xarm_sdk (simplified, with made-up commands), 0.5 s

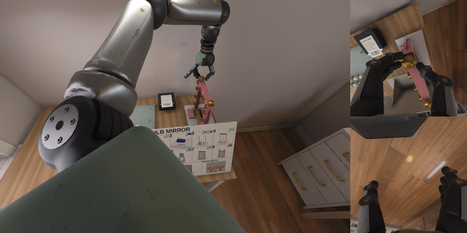R 92 -351 411, 0 -12 -99, 100 4 -1, 126, tips 0 -79 143, 23 77 145, 0 78 144, -23 78 145. L 631 432 1059, 0 0 -100, 50 -87 0, 32, tips 0 26 145, 23 -20 147, 0 -24 146, -23 -87 142. Base. Head 49 53. Camera 103 56 1526, 40 45 -80, 75 -66 0
right.set_servo_cartesian([92.0, -351.4, 411.0, -179.6, 6.8, 92.1])
right.set_gripper_position(850)
right.move_thumb(0.0, -78.9, 143.4)
right.move_index(23.0, 77.0, 144.9)
right.move_middle(0.0, 77.6, 144.3)
right.move_ring(-23.0, 77.9, 144.6)
left.set_servo_cartesian([631.1, 431.7, 1058.5, 180.0, -0.2, 30.0])
left.set_gripper_position(216)
left.move_thumb(0.0, 26.0, 144.7)
left.move_index(23.0, -19.9, 146.6)
left.move_middle(0.0, -23.8, 146.4)
left.move_ring(-23.0, -86.5, 141.6)
base.move(0.0, 0.0, 0.0)
head.move(48.6, 52.7)

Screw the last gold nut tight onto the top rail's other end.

right.set_servo_cartesian([92.1, -351.4, 410.9, -179.6, 6.8, 92.1])
right.move_thumb(0.0, -79.5, 142.6)
right.move_index(23.0, 76.9, 145.2)
right.move_middle(0.0, 77.7, 144.3)
left.set_servo_cartesian([637.4, 427.8, 1058.2, 180.0, -0.1, 97.3])
left.set_gripper_position(210)
left.move_thumb(0.0, 25.9, 144.7)
left.move_index(23.0, -23.8, 146.5)
left.move_middle(0.0, -23.6, 146.4)
left.move_ring(-23.0, -102.3, 129.2)
base.move(0.1, 0.0, 0.0)
